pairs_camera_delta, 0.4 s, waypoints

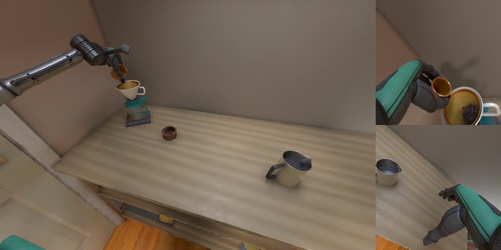R 506 118 218, 4 77 64, 26 -63 73, 96, tips 15 -12 123, 21 106 124, 4 106 125, -13 107 122, -28 104 102. L -305 -251 619, -2 34 94, 20 92 -33, 43, tips 15 -16 124, 20 -73 125, 5 -74 125, -12 -70 122, -28 -70 109. Base. Head 15 33. Camera 479, -3 -77 -64

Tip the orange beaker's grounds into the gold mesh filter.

R: position x=+1 y=+0 z=+0 | L: position x=+84 y=+0 z=-8 rotation rx=-2.1 ry=+10.0 rz=-12.2 grip=-15 thumb thumb_x=+0 thumb_y=-21 thumb_z=-4 index index_x=+0 index_y=+11 index_z=-2 middle middle_x=-1 middle_y=+6 middle_z=-1 ring ring_x=+0 ring_y=+4 ring_z=-1 little little_x=+0 little_y=+0 little_z=+0 | base forward=+0 left=+0 turn_left=+0.0
